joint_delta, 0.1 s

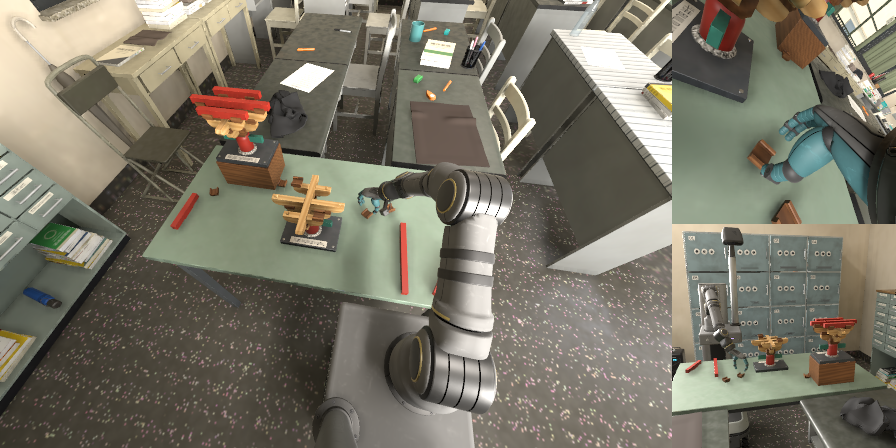R joints 2 53 11 88 53 25 -99, 556 149 54, 0 0 -100, 55 83 0, 48, tips 13 9 104, 18 70 105, 4 70 105. Torso joints 584. Base. Head 10 57. Camera 9 171 763, 54 9 -84, 17 -98 0

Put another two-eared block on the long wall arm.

R502505502498501498496501t500500500i500500500m500500500
